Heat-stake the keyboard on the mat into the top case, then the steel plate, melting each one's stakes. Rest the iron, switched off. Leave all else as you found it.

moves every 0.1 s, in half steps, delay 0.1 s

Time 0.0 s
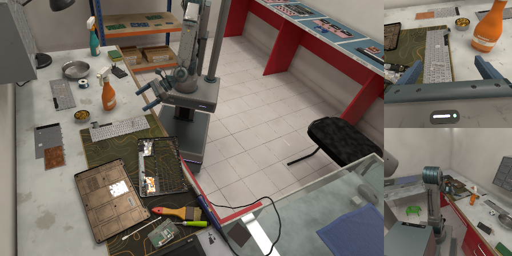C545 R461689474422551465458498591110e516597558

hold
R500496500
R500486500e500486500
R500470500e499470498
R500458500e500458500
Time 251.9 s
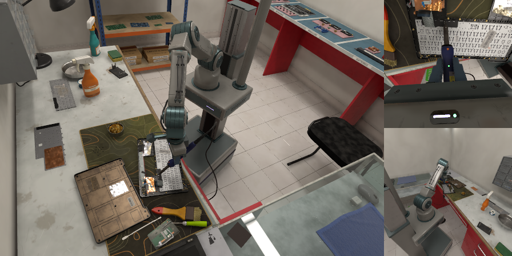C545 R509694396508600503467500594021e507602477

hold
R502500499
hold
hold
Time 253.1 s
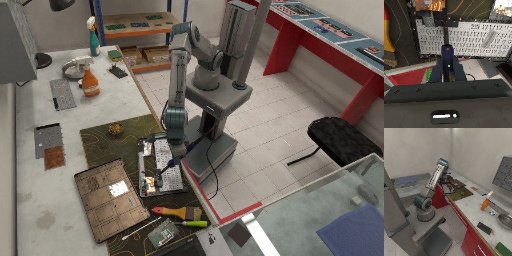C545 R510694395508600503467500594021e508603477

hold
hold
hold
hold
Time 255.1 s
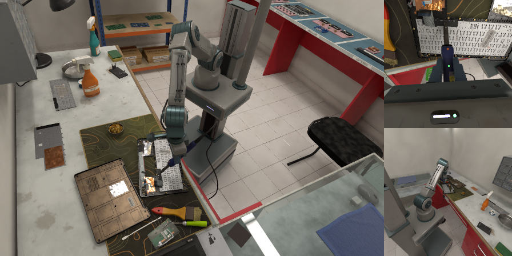C545 R509691396508600503467500594021e508601478

R470466530501504502500
R450474549501506502500
R434480565500506500500
R428484573500508500500
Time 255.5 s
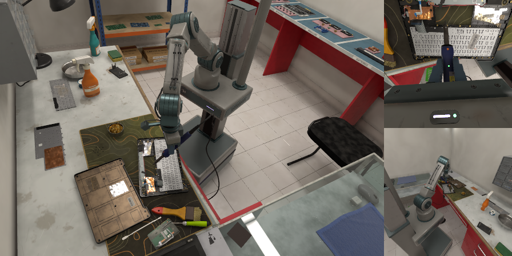C545 R500685405507600502470500596021e504594486

R425486575501508502500
R425488575501508502500
R425488575500510500500
R423488576500510500500
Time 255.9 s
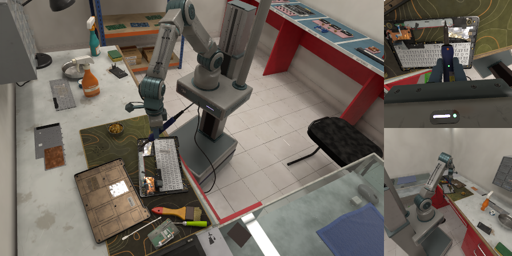C545 R483683422506600502477500597021e500587499

R425486575501508502500
R425486575501508502500
R425488575501508502500
R428490573500508500500
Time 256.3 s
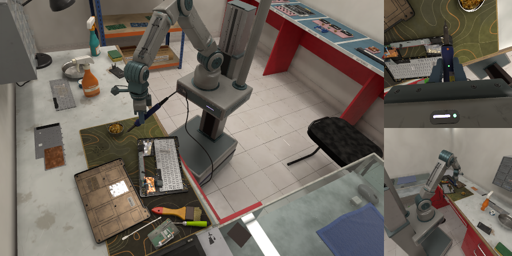C545 R466680438505600501483500599021e497583510

R440498560500508500500
R454510545501506502500
R473524524
R489530509
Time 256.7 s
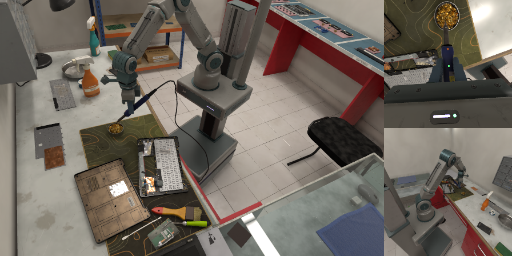C545 R456681448505600501488499599021e495582515

R498526501
R502516499
R502510499
hold
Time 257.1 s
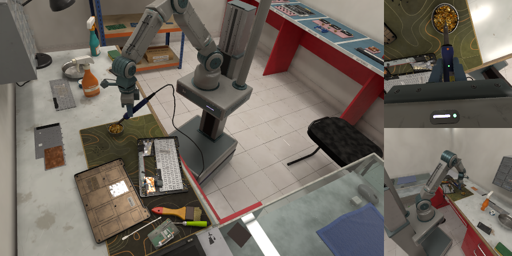C545 R456686449505600501487499599021e493584514

R500502500
hold
hold
R500500500499500498500
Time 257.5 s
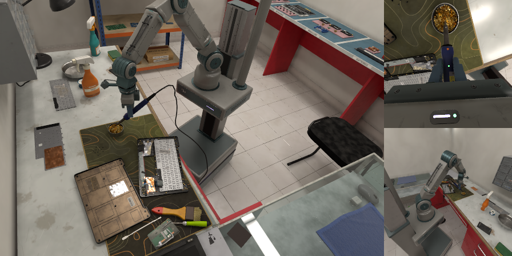C545 R456687448504600501487499599021e493584514

hold
hold
hold
hold
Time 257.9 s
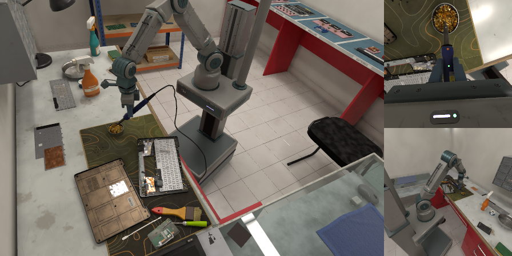C545 R456687448505600501488500599021e493584514

R502500496
R502500493
R500500503
R499500514
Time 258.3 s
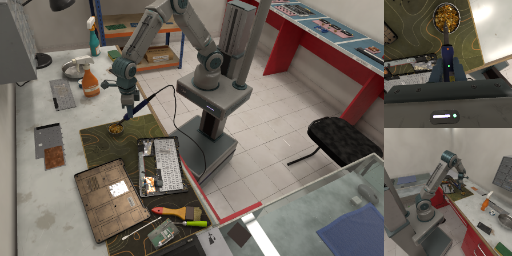C545 R456687448504600501487500599021e493584514

R499500506
R501500489
R501500494
R499500511
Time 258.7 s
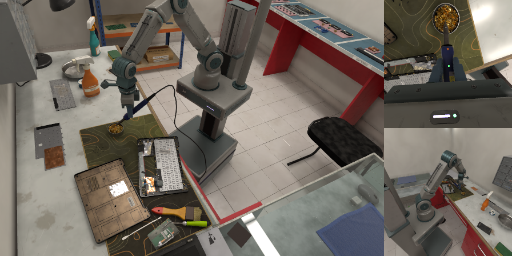C545 R456687448505600501488500599021e493584514

R499500506
R502500490
R502500496
R500500510
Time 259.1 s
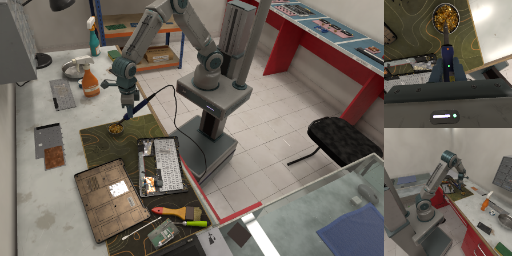C545 R456687448504600501488500599021e493584514

R498500504
R500500490
R502500496
R500500510
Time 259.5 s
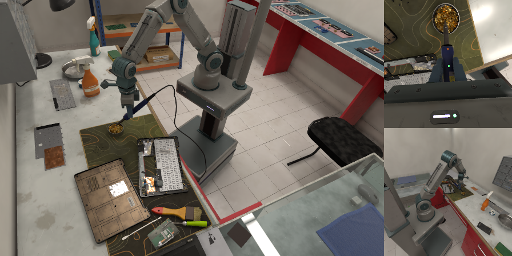C545 R456687448504600501488500599021e493584514

hold
R500500497
hold
R500500497
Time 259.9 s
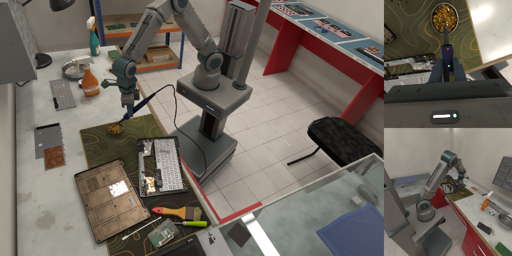C545 R456687449505600501488500599021e493584515

hold
hold
R500492500
R502482499
R506470495
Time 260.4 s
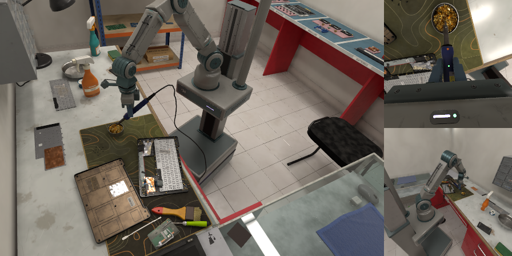C545 R456686449505600501488500599021e493584515

R515466490500498500500
R536476471502496499500
R557492453502492499500
R574506439500490497500
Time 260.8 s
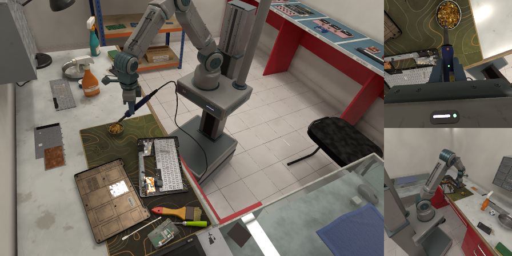C545 R460680446505600501486500599021e496582514

R583510431500490497500
R588512428500490497500
R590516426500490497500
R588516428500490497500
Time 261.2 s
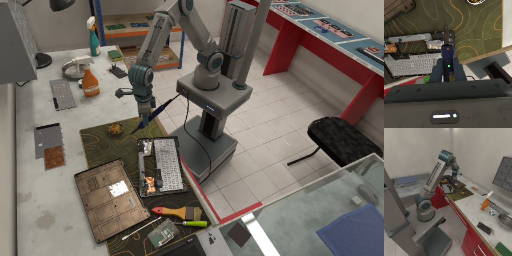C545 R477682431506600502479499598021e499584505

R588514428499488496500
R586514429499488496500
R582514435500490497500
R565514449500492497500
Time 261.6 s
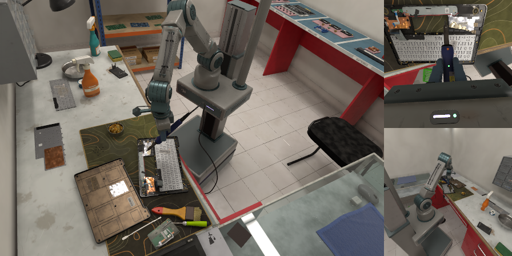C545 R499686413509600503470500595021e504591490

R543516464
R522518482
R508518494500498500500
R500512500
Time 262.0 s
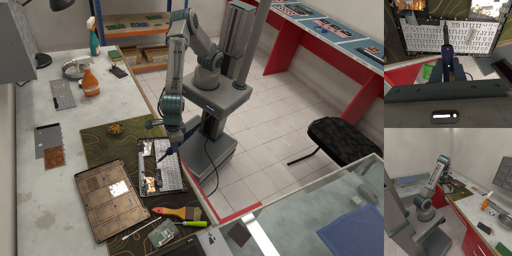C545 R507690407509600503467500594021e505595485

R498506501
hold
hold
hold
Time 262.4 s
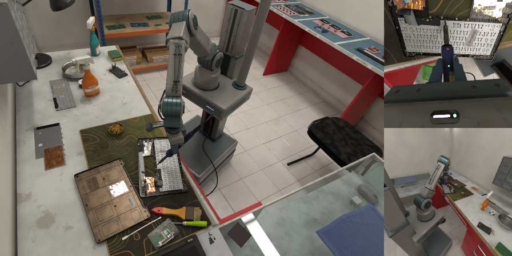C545 R507692407509600503466500594021e505595485

hold
hold
R500500500
hold
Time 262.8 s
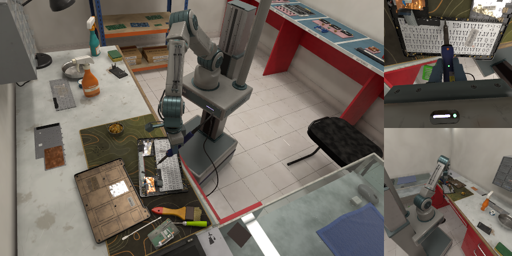C545 R507692407509600503466500594021e505595485

hold
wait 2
R501504502
R501508502
R501506502
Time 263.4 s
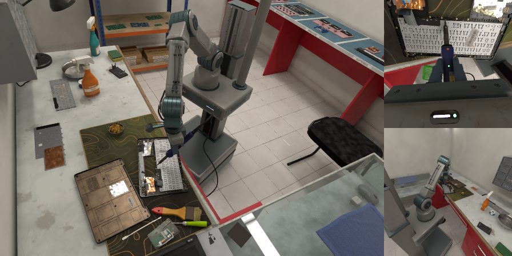C545 R507693407509600503466500594021e505596485

R501504502
hold
R498502501
R498502501
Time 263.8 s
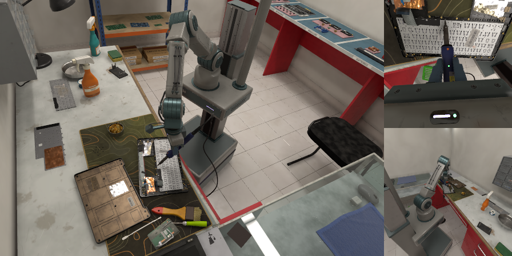C545 R507694407509600503466500594021e505596485

hold
hold
hold
hold
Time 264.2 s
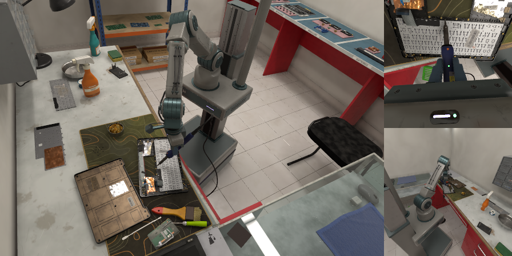C545 R507694407509600503466500594021e505596485

hold
R500500500
hold
hold
